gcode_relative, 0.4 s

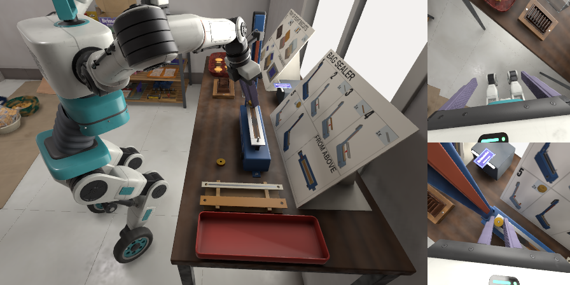R 445 -455 101, 38 -10 -92, -24 -97 0, 26. L 373 6 210, 0 0 -100, 0 -100 0, 128. Base. Camera -115 -870 504, 51 55 -66, 74 -67 1

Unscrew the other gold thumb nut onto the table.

T1 G91 G1 X0.6 Y-0.3 Z0.1 A-0.2 B0.2 C43.0 S15.8
